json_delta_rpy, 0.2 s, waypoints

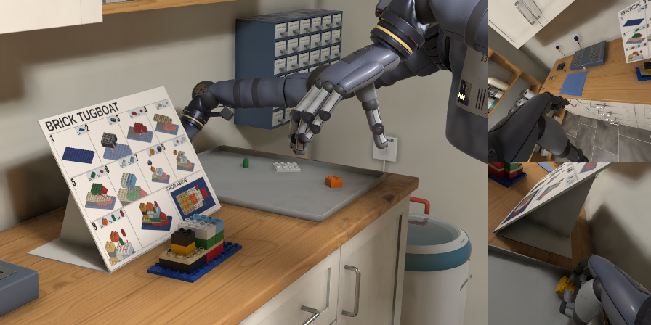R 577 -580 19, 0 0 -100, 87 50 0, 8, tips 18 30 107, 18 62 108, 6 44 71, -10 40 63, -21 39 57. L 460 282 329, 0 0 -100, -100 0 0, 96, tips 15 12 123, 21 -106 124, 4 -106 125, -13 -107 122, -28 -104 102. Camera 800 1292 589, -20 -94 -27, -98 20 2

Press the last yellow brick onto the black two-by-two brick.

{"right": {"position": {"x": -5.8, "y": 5.2, "z": 31.0}, "rotation": {"roll": 0.0, "pitch": 0.0, "yaw": 0.4}, "grip": 0.05, "thumb": {"thumb_x": 0.0, "thumb_y": 0.8, "thumb_z": -1.1}, "index": {"index_x": 1.0, "index_y": -4.1, "index_z": -1.1}, "middle": {"middle_x": 0.0, "middle_y": 0.1, "middle_z": -5.0}, "ring": {"ring_x": 0.0, "ring_y": 0.0, "ring_z": -3.6}, "little": {"little_x": 0.9, "little_y": 0.1, "little_z": -2.4}}, "left": {"position": {"x": 0.1, "y": 0.1, "z": -0.1}}}
